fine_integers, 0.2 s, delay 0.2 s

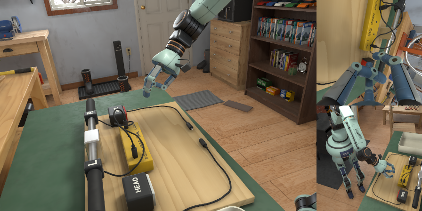R 647 119 139, 39 57 -72, 79 20 58, 26, tips 0 28 103, 15 8 146, -16 8 146. Base. Camera 383 753 440, 32 -84 -45, -95 -31 -8
64673,11851,13861,16046,24284,11621,2632,0,2826,10261,1548,845,14637,-1555,821,14618,0,0,0

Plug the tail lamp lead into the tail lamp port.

62643,9993,14394,21777,23465,9098,2600,0,2821,10261,1527,817,14632,-1610,815,14607,-3,15,0
